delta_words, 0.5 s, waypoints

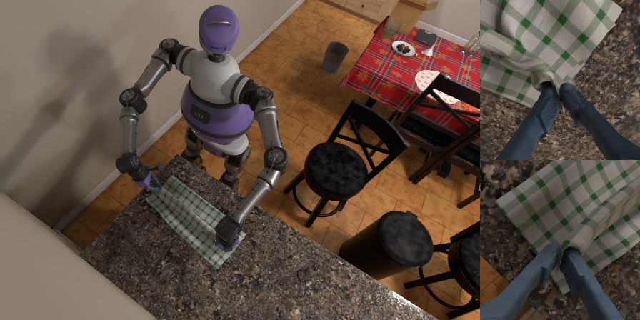R -246 1176 578, 42 91 -3, 3 -5 -100, 2. L 71 1177 323, 5 100 -2, 99 -4 14, 3. Camera 1249, 9 84 54, 99 -11 0

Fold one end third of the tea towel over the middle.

R right 60 up 56 away 70 tipaway 15 cw 1 tipright 3 open 3 L right 56 up 57 away 75 tipaway 17 ccw 6 tipright 11 open 2
